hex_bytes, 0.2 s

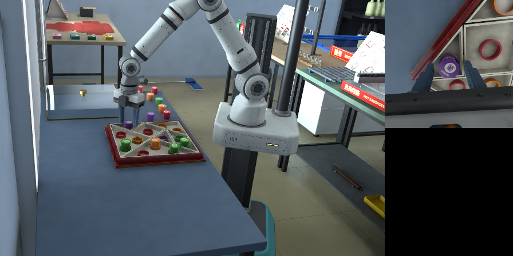R -190 646 1477, 1 100 1, 88 0 -47, 54. Base. Camera 1478, 4 40 91, 100 -9 0

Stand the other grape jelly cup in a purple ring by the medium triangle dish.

80A7FF77A80080080082B800800800
